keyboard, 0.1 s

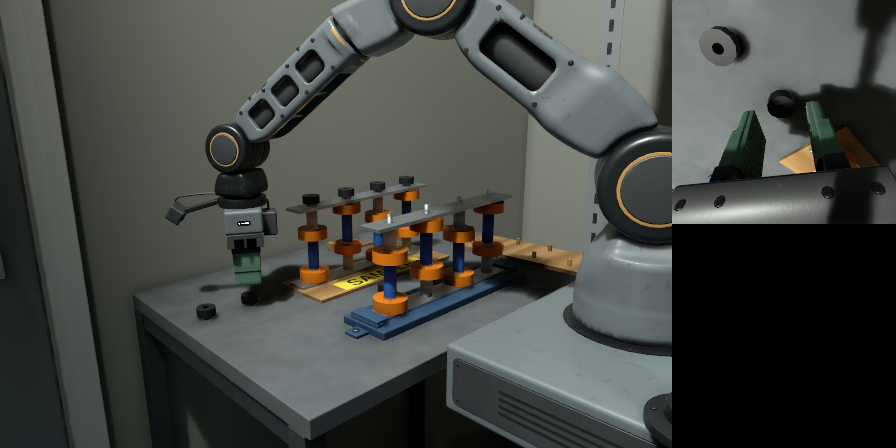R -142 269 790, 0 100 0, -17 0 99, 40. Base. Camera 1182, -1 25 97, 100 3 0

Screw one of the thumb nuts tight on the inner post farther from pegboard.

> f6 s1 e2
